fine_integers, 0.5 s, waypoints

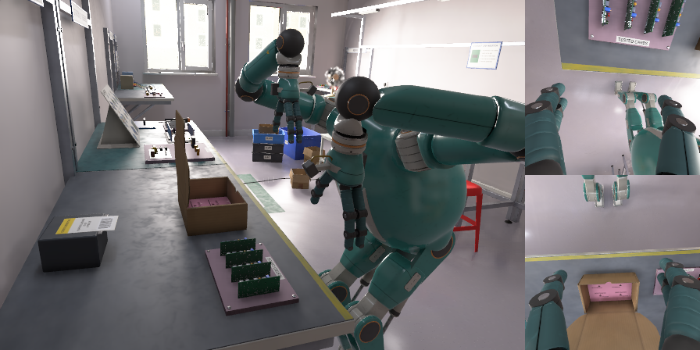R 373 20 241, 1 0 -100, 0 100 0, 126, tips 0 -75 146, 12 74 147, -12 74 147. L 413 388 149, -2 -18 -98, 6 -98 18, 126, tips 0 75 145, 12 -74 147, -12 -74 147. Base. Camera 758 954 440, -31 -90 -31, -95 32 4
37274,2004,24076,22,31332,64,12610,0,-7489,14559,1152,7363,14674,-1151,7363,14674,41339,38813,14884,29628,799,-349,12610,0,7512,14546,1152,-7405,14655,-1152,-7405,14655,0,0,0

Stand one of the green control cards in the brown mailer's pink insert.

37452,1745,24044,156,31357,126,12610,0,-7288,14559,1151,7162,14675,-1151,7162,14675,46493,26680,16976,31409,-8,85,12610,0,7312,14546,1151,-7205,14655,-1152,-7205,14655,19,-18,0
